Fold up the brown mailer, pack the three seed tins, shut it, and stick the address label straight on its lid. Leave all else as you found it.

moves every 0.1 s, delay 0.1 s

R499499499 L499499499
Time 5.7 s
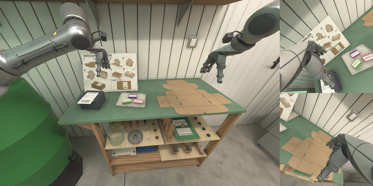C533 R586550358500600500504500600104t509490633i525612635m507613635r489613631e642537279 L453550375500600500496500400104t509510633i525388635m506387635r489387631e382537309 E502533

hold
L500500499
Re500499501 Le500500501
hold
R500500498e501497500 Le499498501
Re501496500 Le499497501
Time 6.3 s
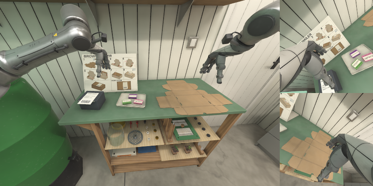C533 R586551358500600500504500600104t509490633i525612635m507613635r489613631e642537278 L453551375500600500496500400104t509510633i525388635m506387635r489387631e381538309 E502533

Re501494500 Le498496500
Re501494500 Le498497500
Re501493500 Le498496500
Re502493499 Le498495500
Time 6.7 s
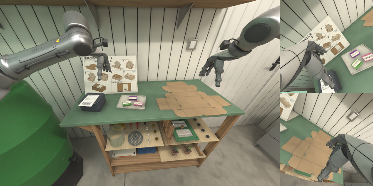C533 R586556358500600500504500600104t509490633i525612635m507613635r489613631e643539277 L454556375500600500496500400104t509510633i525388635m506387635r489387631e380540309 E502533

Re502492499 L499500498e498495500
Re502491499 Le497494500
Re502490499 Le498493500
Re502489499 Le498493500
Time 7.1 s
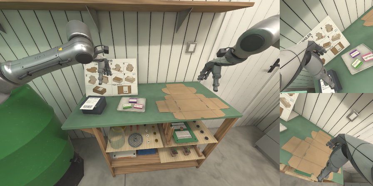C533 R586563358500600500504500600104t509490633i525612635m507613635r489613631e644541276 L453562375500600500496500400104t509510633i525388635m506387635r489387631e379543308 E502533

Re502489499 Le498492500
Re502488499 Le498492500
R500500499e502488499 Le498492500
Re502487499 Le498491500
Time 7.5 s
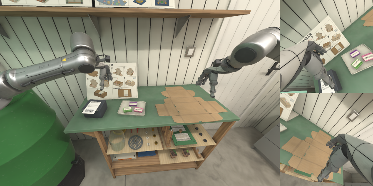C533 R586571358500600500504500600104t509490633i525612635m507613635r489613631e646544274 L453571375500600500496500400104t509510633i525388635m506387635r489387631e377548308 E502533

Re502487499 Le498491500
Re501487500 Le498491500
R499499499e501487500 Le499491500
Re501487500 Le499491500
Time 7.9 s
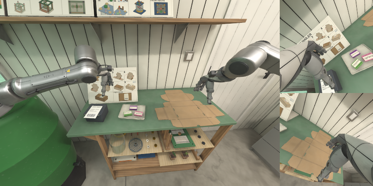C533 R586581358500600500504500600104t509490633i525612635m507613635r489613631e647547273 L453581375500600500496500400104t509510633i525388635m506387635r489387631e376553307 E502533

Re501487500 Le499491500
Re501487500 Le499491500
Re500487501 Le499492500
Re500490501 Le500494499
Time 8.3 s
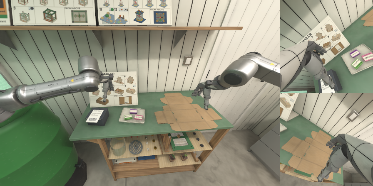C533 R586591358500600500504500600104t509490633i525612635m507613635r489613631e647550272 L453591375500600500496500400104t509510633i525388635m506387635r489387631e375558306 E502533

Re500492501 Le501495500
Re500492502 Le500494500
Re500490502 Le500492500
Re500490502 Le500492500
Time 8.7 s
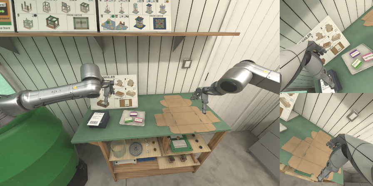C533 R586598358500600500504500600104t509490633i525612635m507613635r489613631e648553272 L453598375500600500496500400104t509510633i525388635m506387635r489387631e375562306 E502533

Re500491502 Le501494500
Re500490502 Le501493500
Re499490502 Le501492499
Re499490502 L499499499e501492499
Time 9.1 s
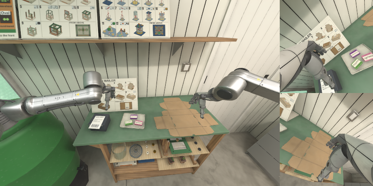C533 R586607358500600500504500600104t509490633i525612635m507613635r489613631e648556271 L453606375500600500496500400104t509510633i525388635m506387635r489387631e374567305 E502533

Re499489502 Le501492499
Re499489502 Le501492499
Re499491503 Le501493499
Re499493502 Le502495500
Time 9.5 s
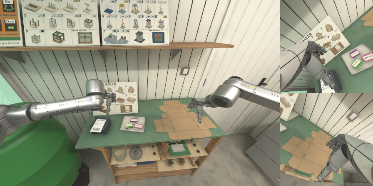C533 R586616358500600500504500600104t509490633i525612635m507613635r489613631e648560271 L453616375500600500496500400104t509510633i525388635m506387635r489387631e374572304 E502533

R500498499e499494502 Le502496500
Re499495503 Le502495500
Re499496503 L499498499e502496500
Re499497503 Le502497500
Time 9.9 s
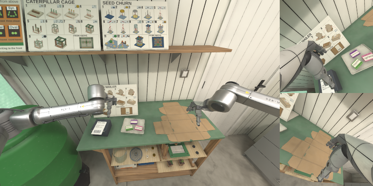C533 R586622358500600500504500600104t509490633i525612635m507613635r489613631e648563271 L453622375500600500496500400104t509510633i525388635m506387635r489387631e375576304 E502533

hold
R499498499e499498503 Le502498501
Re498499503
hold
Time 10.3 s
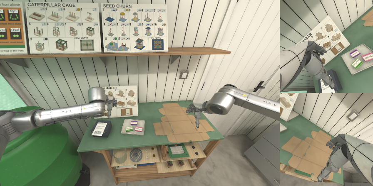C533 R586625358500600500504500600104t509490633i525612635m507613635r489613631e648565272 L453624375500600500496500400104t509510633i525388635m506387635r489387631e375578303 E502533

hold
hold
hold
hold
R498499498500501501500
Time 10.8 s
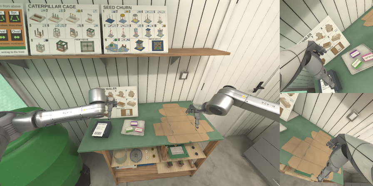C533 R586626358500600500504500600104t509490633i525612635m507613635r489613631e648566272 L453625375500600500496500400104t509510633i525388635m506387635r489387631e375579303 E502533

R493502497499502505500
R486505496497504511500
R479508496495507516500e497510505
R471509495494510521500e496513506
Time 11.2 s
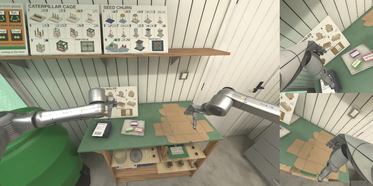C533 R580628357484599496510506599104t509490633i525612635m507613635r489613631e647568272 L453625375500600500496500400104t509510633i525388635m506387635r489387631e375578303 E502533

R465509492491513527500e496520503
R460507490488515532500e496525501
R457502488485517535500e495526501
R457496486481519537500
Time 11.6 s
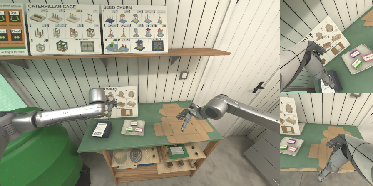C533 R561630353441580488524532592104t509490633i525612635m507613635r489613631e646577272 L453625375500600500496500400104t509510633i525388635m506387635r489387631e375578303 E502533

R458490486477520538500
R461484488474521540500
R467479492470522543500
R476475497466524545500
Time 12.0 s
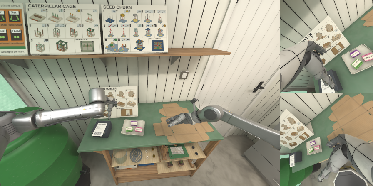C533 R543622349404526493516577562104t509490633i525612635m507613635r489613631e644591269 L453625375500600500496500400104t509510633i525388635m506387635r489387631e375578303 E502533

R487474504462525546500e491538484
R499477511458526548500e489539481
R513483518455527549500e487542476
R526488523453527551500e485543473
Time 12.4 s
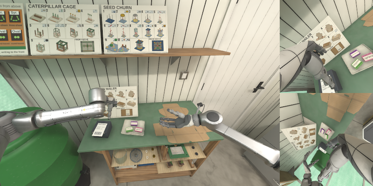C533 R542610356414465537465594507104t509490633i525612635m507613635r489613631e640607261 L453625375500600500496500400104t509510633i525388635m506387635r489387631e375578303 E502533

R536490528453527554500e483541473
R543488534456529557500e480539476
R546487535458531557500e477537481
R544493528460529553500e476534485
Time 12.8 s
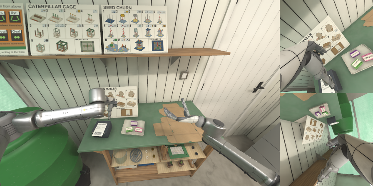C533 R563605373478463590405530489104t509490633i525612635m507613635r489613631e633622251 L453625375500600500496500400104t509510633i525388635m506387635r489387631e375579303 E502533

R539504518462525549500
R533514509464522545500e476527490
R528521501465519539500e477524493
R525525495466517533500e481518496
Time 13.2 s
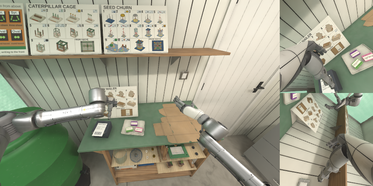C533 R580613379518519597409466523104t509490633i525612635m506613635r489613631e625633246 L453625375500600500496500400104t509510633i525388635m506387635r489387631e375578303 E502533

R524527491467516527500e486512500
R522529488467514524500e491507503
R516531483467512523500e495504504
R509529478468511522500e497501505
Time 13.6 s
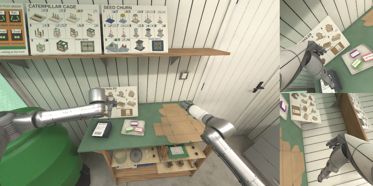C533 R589628373517570569434456561104t509490633i525612635m506613635r489613631e621636246 L453625375500600500496500400104t509510633i525388635m506387635r489387631e375578304 E502533

R503525474469509520500e497500506
R499521471471507518500e498500506
R497517470473506515500e499500506
R496512471475505512500e500499506
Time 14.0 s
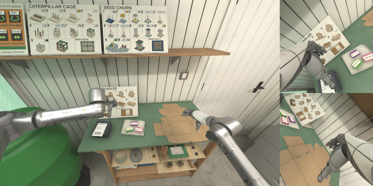C533 R589640359500595531453472584104t509490633i525612635m506613635r489613631e620637247 L453625375500600500496500400104t509510633i525388635m506387635r489387631e375578304 E502533

R496508473478504510500e500498506
R496506475482503508500e500499505
R496503478484502506500e500499505
R497501482487501504500e500499506
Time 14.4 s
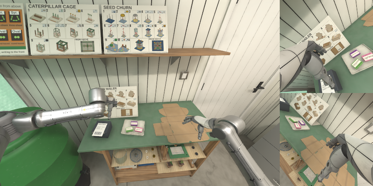C533 R586644347487599503460492591104t509490633i525612635m506613635r489613631e620637247 L453625375500600500496500400104t509510633i525388635m506387635r489387631e375578304 E502533

R498500487491501503500e500499505
R499500491494500502500e500499504
R499499495497500501500
R500498498
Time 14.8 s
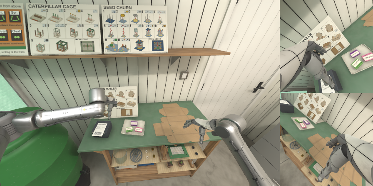C533 R586644343484598493461500592104t509490633i525612635m506613635r489613631e619636248 L453625375500600500496500400104t509510633i525388635m506387635r489387631e375578303 E502533

hold
hold
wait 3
R499499498
R499498498
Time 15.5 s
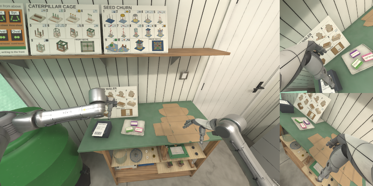C533 R586644342484598493461500592104t509490633i525612635m506613635r489613631e620636248 L453625375500600500496500400104t509510633i525388635m506387635r489387631e375578303 E502533

hold
hold
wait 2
L502500497500501500500e501505500
L504502494499504499500e503513499
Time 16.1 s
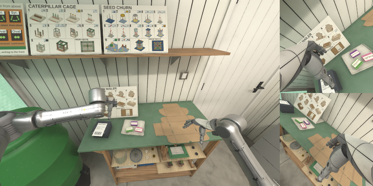C533 R585644342484598493461500592104t509490633i525612635m506613635r489613631e620636248 L453625375500600500496500400104t509510633i525388635m506387635r489387631e375579303 E502533

L506504491497507498500e504523496
L507505489497510498500e505532493
L505506486497511497500e506540488
L500508484497512496500e507547482
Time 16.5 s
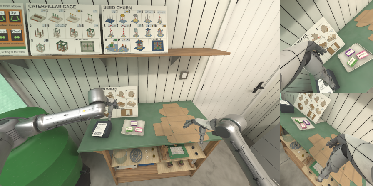C533 R585644342484598493461500592104t509490633i525612635m506613635r489613631e620636248 L456627371502600496484496401104t509510633i525388635m506387635r489387631e376592299 E502533

L494509483497513495500e507551475
L485511482498512495500e508552469
L477513481499511495500e509551463
L469515480500509495500e510549459
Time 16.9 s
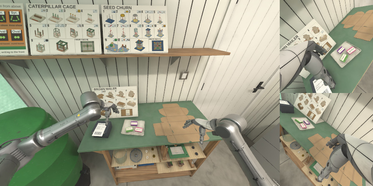C533 R585644342484598493461500592104t509490633i525612635m506613635r489613631e620636248 L452632364509599491465495406104t509510633i525388635m506387635r489387631e379615285 E502533

L463517479500507496500e510543457
L460518478501505497500e510537457
L460517478501503498500e509529460
L464516479501502499500e508522466
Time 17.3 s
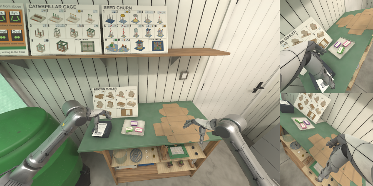C533 R586644343484598493461500592104t509490633i525612635m506613635r489613631e620636248 L436639355515598491456499410104t509510633i525388635m506387635r489387631e383632265 E502533

L473512482e506515475
L483508488e504509486
L493503495e502503495
L499500499
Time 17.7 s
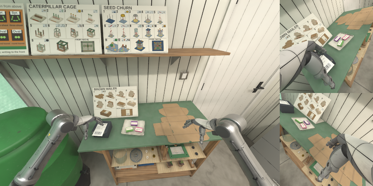C533 R586644343484598493461500592104t509490633i525612635m506613635r489613631e620636249 L426644349516598492455500411104t509510633i525388635m506387635r489387631e384636257 E502533

L500499499
hold
R500499498
hold
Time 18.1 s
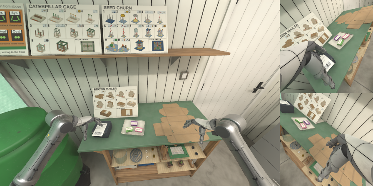C533 R586644343484598493461500592104t509490633i525612635m506613635r489613631e620636248 L425644348515598492455500411104t509510633i525388635m506387635r489387631e384636257 E502533

hold
L501498499
hold
hold
hold
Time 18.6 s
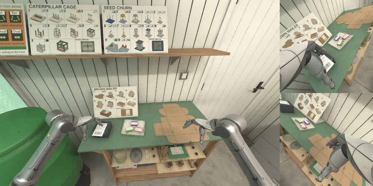C533 R586644343484598493461500592104t509490633i525612635m506613635r489613631e620636248 L426644348515598492455499411104t509510633i525388635m506387635r489387631e384636257 E502533

B500497500
B502491501
B503482503
B505473505
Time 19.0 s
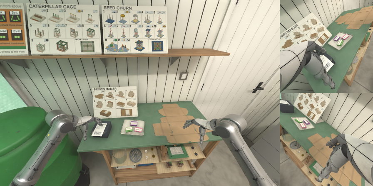C533 R586644343485599493461500592104t509490633i525612635m506613635r489613631e621636248 L426644349516598492455500411104t509510633i525388635m506387635r489387631e386636257 E502533

L504498499 B506465506
B507457506
B509450507
B510444509
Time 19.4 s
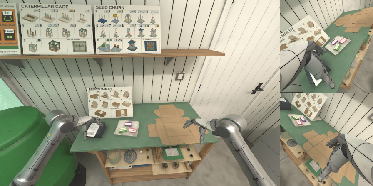C533 R586644343484599493461500592104t509490633i525612635m506613635r489613631e621636248 L426644349515598492455500411104t509510633i525388635m506387635r489387631e385636258 E502533

B511440510
B511437510
B511434510
B512433510
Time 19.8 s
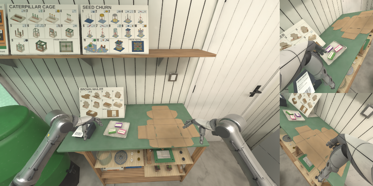C533 R586644343484599493461500592104t509490633i525612635m506613635r489613631e620636248 L426644348515598492455500411104t509510633i525388635m506387635r489387631e384636257 E502533

B512433510
B511435510
B511438510
B511442509
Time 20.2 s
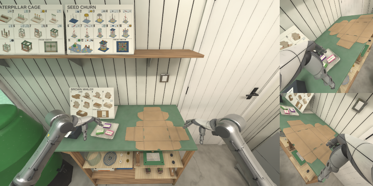C533 R585644343484598493461500592104t509490633i525612635m506613635r489613631e619636248 L425644348515599492455499411104t509510633i525388635m506387635r489387631e383636257 E502533

B509447508
B508453507
B507460507
B506467505
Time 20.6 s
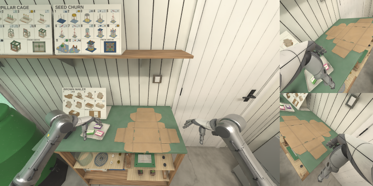C533 R585644343484598493461500592104t509490633i525612635m506613635r489613631e619636248 L425644348515599492455499411104t509510633i525388635m506387635r489387631e383636257 E502533

B504476504
B502485502
hold
hold
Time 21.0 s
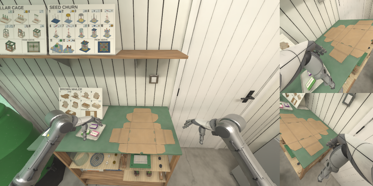C533 R585644342484598493461500592104t509490633i525612635m506613635r489613631e618636248 L425644348515599492455499411104t509510633i525388635m506387635r489387631e383636257 E502533

hold
hold
hold
hold
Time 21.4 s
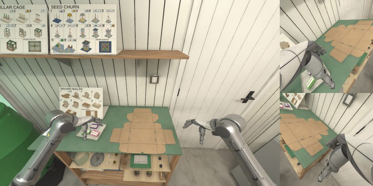C533 R586644343484598493461500592104t509490633i525612635m506613635r489613631e620636248 L426644348515598492455499411104t509510633i525388635m506387635r489387631e384636257 E502533

hold
hold
hold
E499508
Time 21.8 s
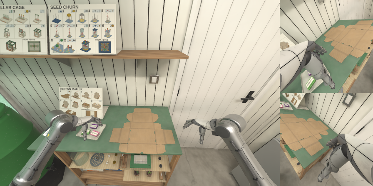C533 R586644343484598493461500592104t509490633i525612635m506613635r489613631e620636248 L426644348515598492455500411104t509510633i525388635m506387635r489387631e384636257 E502533

E496528
E494551
E492561
E494548
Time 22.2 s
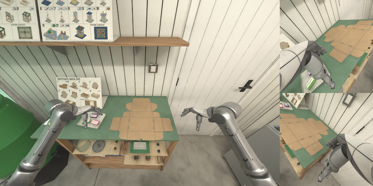C543 R583640345484598493459500591104t509490633i525612635m506613635r489613631e619632251 L423640347515598492457499410104t509510633i525388635m506387635r489387631e383632255 E501543

hold
hold
hold
hold
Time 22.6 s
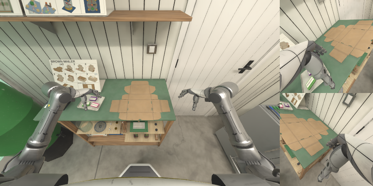C548 R582638347484598493458500591104t509490633i525612635m506613635r489613631e619630253 L421638347515598492458499409104t509510633i525388635m506387635r489387631e383630254 E500548

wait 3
Li499500500m500503500
Li497500500m499521497r499514501
Li494500500m499551481r498542493
Li493500500m500557455r500564464
Lm501537453r501548446
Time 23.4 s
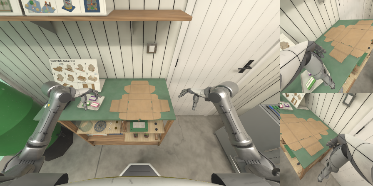C548 R582638347484598493458500591104t509490633i525612635m506613635r489613631e619630253 L421638347515598492458499409085t509510633i520388635m505430623r487421627e383630254 E500548

Lm501512469r502522456
Lm501501490
Lm500500496r501501493
Lr500499495
